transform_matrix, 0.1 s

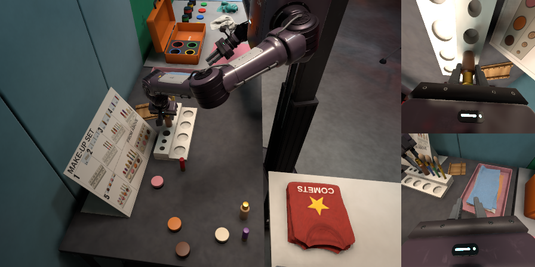R 258 -269 169, 81 14 -57, 17 -99 -1, 26. L 491 16 96, -10 -36 -93, 97 -26 0, 31. Base. Camera 441 918 963, -7 -67 -74, -99 14 -3
right matrix: 0.563 0.167 0.810 0.258 0.089 -0.986 0.142 -0.269 0.822 -0.007 -0.570 0.169; gripper: 0.026
left matrix: 0.238 0.966 -0.102 0.491 0.895 -0.259 -0.364 0.016 -0.378 -0.005 -0.926 0.096; gripper: 0.031
base: 0.000 0.000 0.000

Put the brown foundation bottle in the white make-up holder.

right matrix: 0.563 0.167 0.810 0.258 0.091 -0.986 0.141 -0.269 0.822 -0.006 -0.570 0.169
left matrix: 0.239 0.966 -0.101 0.492 0.896 -0.260 -0.359 0.017 -0.373 -0.005 -0.928 0.086; gripper: 0.028
base: 0.000 0.000 0.001
